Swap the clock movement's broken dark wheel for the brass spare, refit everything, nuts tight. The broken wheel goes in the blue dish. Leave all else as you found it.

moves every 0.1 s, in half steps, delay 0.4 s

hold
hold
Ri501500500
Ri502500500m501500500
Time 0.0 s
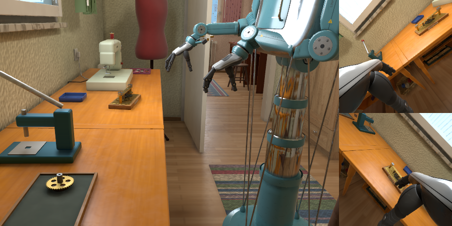C517 R515558637500600500401500483096t515488623i524605624m506606625e609500645 L552561538500600500599500517096t515512623i521394624m504394625e622515485

Rm502500500
Rm502500500
hold
Ri501500500
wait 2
B500497504
B501491514
B503482528
B505473541
B507465553
B508459562
B509455569
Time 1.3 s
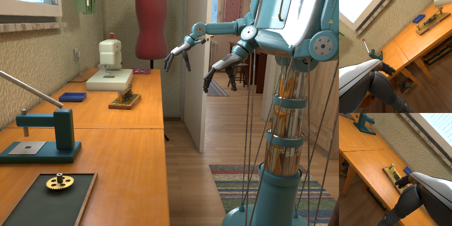C517 R510558636500600500402500479096t515488623i524605624m506606625e604500648 L551561539500600500598500521096t515512623i521394624m504394625e623515488

B509453572
B509453574
B509454572
B509457567
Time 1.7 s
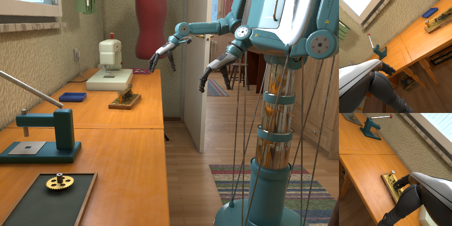C517 R488558630500600500408500462096t515488623i524605624m506606625e578500659 L546561542500600500592500538096t515512623i521394624m504394625e626515505

B508461560
B506468550
B504475539
B503484526
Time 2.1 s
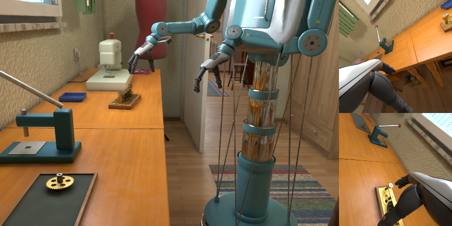C517 R464559618500600500418500443096t515488623i524605624m506606625e546500666 L539561544500600500582500557096t515512623i521394624m504394625e626515526

B501492512
hold
hold
hold
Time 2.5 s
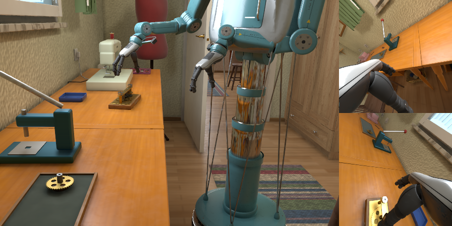C517 R451559609500600500426500433096t515488623i524605624m506606625e527500666 L535561545500600500574500567096t515512623i521394624m504394625e623515537

hold
hold
R500474500500502500500 L510488478500498500500
R500450500500508500500t500502501i500494501m500497500 L521472453
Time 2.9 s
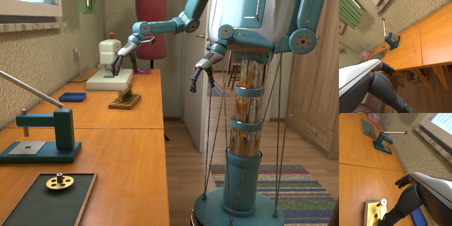C517 R451558609500600500426500433096t515488623i524605624m506606625e526500666 L535561545500600500574500567096t515512623i521394624m504394625e623515538

R498454499500534500500t500508501i500489501m500492500 L530460428500496500500
R495476498500560500500t500512501i500486501m500488500 L536454415500494500500
R493490497500576500500t500513501i500488500m500488500 L538452410500494500500e533494445
R493496497500580500500i500489500m500488500 L536450409500494500500
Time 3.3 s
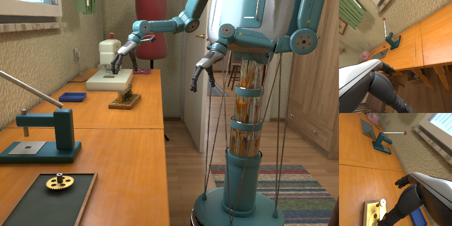C517 R451553609500600500424500435096t515488623i524604625m506606625e526499667 L537558540500600500573500568096t515512623i521394624m504394625e626515535

R493500497500580500500t500505499i500489500m500488500 L537448407498494499500
R493500497502578501500t500503498i500489500m500488500 L537448407499494497500
R495502498503578499500t500507499i500489500m500488500e498520416 L536450409501494498500
R495502496503580499500t500510500i500495500m500490500e474506445 L536450409500494500500
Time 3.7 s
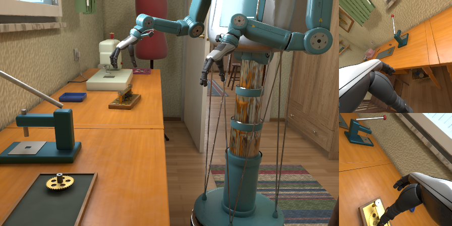C517 R450550608500600499403500477072t515503626i524588626m506592625e534508654 L545549522499600500571500571096t515512623i521394624m504394625e633514525

R493500497502580501500t500511500i500496500m500495500e462500452 L538450410498494499500
R493500497502578501500t500506500i500499500m500499500e454496451 L538450410498494499500
R494500495500578500500t500511499i499493499m500494499e448492450 L539448408500492500500
R493500497502578501500t500501500i500499500m500498500e451488439 L539448408500492500500
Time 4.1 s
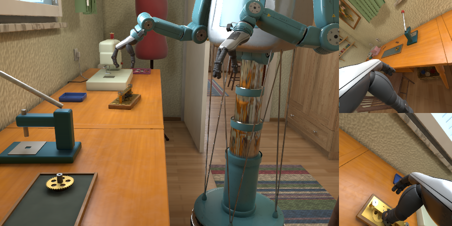C517 R449550608501600499406501533052t515509624i524575626m506577625e534513638 L553538503500600500568500574096t515512623i521394624m504394625e639511514

R492500499502578501500t500501500m500499500e457486424 L536450409500494500500
R493500497500578500500t500501500e457480420 L536450409500494500500
R495500498500578500500t500502500e453474424 L538450410500494500500
R494498499500578500500i500501500 L536452413498494499500
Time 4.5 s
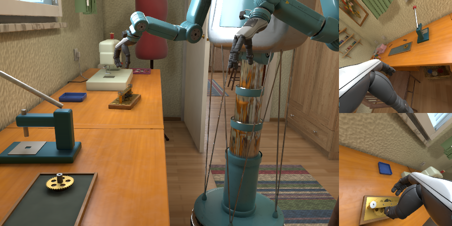C517 R447550608500600500438500579037t515520624i523571625m506572625e524512627 L561527484500600500564500577096t515512623i521394624m504394625e645505503

R494500499500578500500 L530460428
R493500497501578498500 L522470446500496500500
R493500497501578498500 L513484471
R492502499500574500500
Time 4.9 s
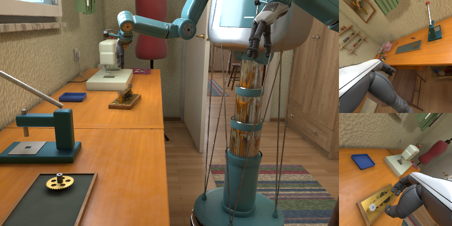C517 R446550607500600500490500600038t515520624i524573626m506573625e515507612 L568517466500600500561500579096t515512623i521394624m504394625e650498494

R496512500500560500500
R498518499500542500500 L499500502
R498514499500522500500
hold
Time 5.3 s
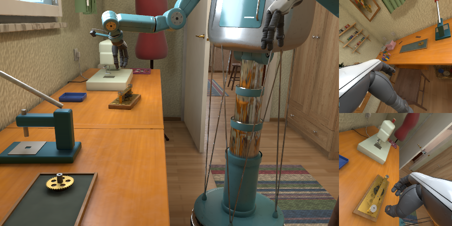C517 R444550607500600500544500590038t515520624i524574626m506573625e503496602 L571513458500600500560500580096t515512623i521394624m504394625e651495491

hold
hold
R502506501 L500504500
R500518500e502518496 L500516500e498516499
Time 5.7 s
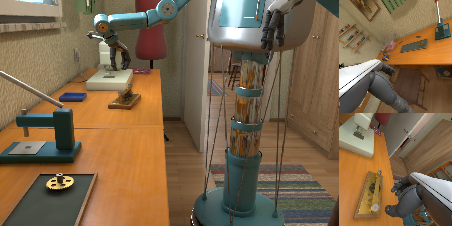C517 R444553606500600500561500579038t515520624i524574626m506573625e497490601 L571513459500600500560500580096t515512623i521394624m504394625e651495491

R500534500e502538495 L500534500e496536500
R501548498e502550496 L500550500e497550503
R500556500e499548497 L498556499e497552507
R500552500e499546497 L500552500e498550505
R500544500e502548496 L500544500e497546501
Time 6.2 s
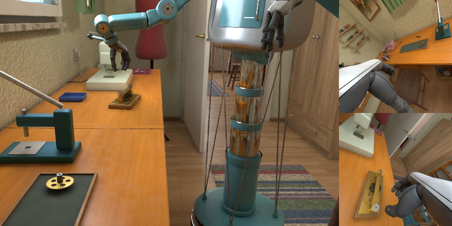C517 R444556607500600500561500579038t515520624i524574626m506573625e497494601 L571515459500600500560500580096t515512623i521394624m504394625e651499491

R500540500e502550496 L500540500e496544498
R500542500e502550496 L500542500e496546500
R500540500e502550495 L500540500e494548499
R500530500e505552494 L500530500e491546496
